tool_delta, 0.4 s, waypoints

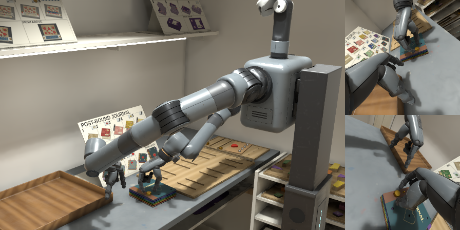R -73 742 1542, -2 100 -4, -100 -2 -1, 15, tips 17 25 123, 25 68 125, 6 43 74, -13 40 66. L -201 716 1466, 0 100 0, -36 0 -93, 65, tips 17 9 123, 29 -101 125, 6 -44 75, -13 -40 66. Base. Camera 806, 1 27 96, 100 -3 0

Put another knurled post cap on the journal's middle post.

R383428474498498554499t500500500i500500500m500500500r500500500 L500500500t500500500i501500500m500500500r500500500
